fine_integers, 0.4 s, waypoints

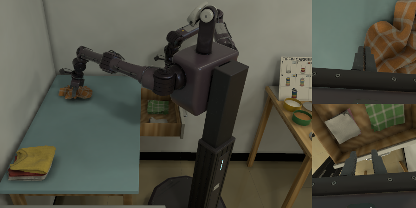R 365 -103 988, -4 5 -100, 54 -84 -7, 30. L 696 363 917, 16 20 -97, 78 -63 0, 2. Base. Camera -686 975 1868, 60 -56 -57, -66 -75 4
36471,-10348,98777,-29537,-8707,331,3017,69604,36270,91741,-27109,-12975,-3520,195,0,0,0

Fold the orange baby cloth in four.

36465,-10371,99327,-29542,-8707,327,3017,69626,36295,92288,-27116,-12974,-3508,0,1,-2,1
